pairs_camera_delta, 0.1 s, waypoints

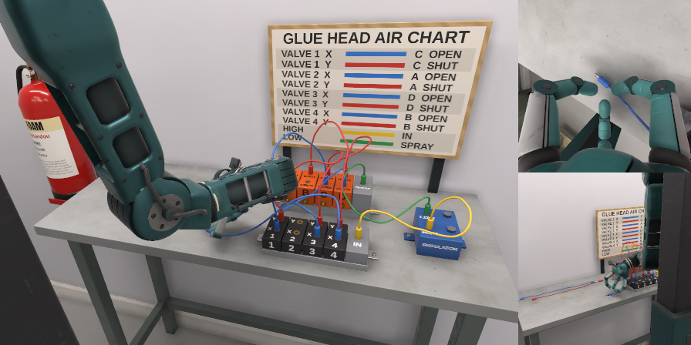R -104 120 831, -37 67 64, 79 59 -17, 24, tips 0 -20 136, 17 10 136, -18 10 136. Base. Camera 534, -5 -87 -48

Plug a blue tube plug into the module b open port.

position x=-8 y=+13 z=+12 rotation rx=+0.6 ry=+2.9 rz=+2.1 grip=-5 thumb thumb_x=+0 thumb_y=+1 thumb_z=+0 index index_x=-2 index_y=-1 index_z=-1 middle middle_x=+2 middle_y=-1 middle_z=-1 | base forward=+0 left=+0 turn_left=+0.0
